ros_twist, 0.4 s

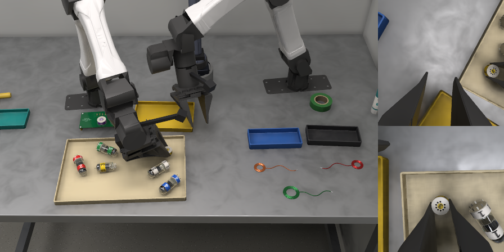R 303 -113 19, -6 34 -94, 99 11 -2, 24. L 251 -20 65, 40 10 -91, 24 -97 0, 39. Camera 1167 -111 955, -71 5 -70, 9 100 -2

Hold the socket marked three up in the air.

right_twist: {linear: {x: 0.000, y: 0.000, z: -0.001}, angular: {x: 0.00, y: 0.01, z: 0.00}}
right_gripper: {position: 0.039}
left_twist: {linear: {x: 0.000, y: 0.000, z: 0.000}, angular: {x: 0.00, y: 0.00, z: 0.00}}
left_gripper: {position: 0.038}
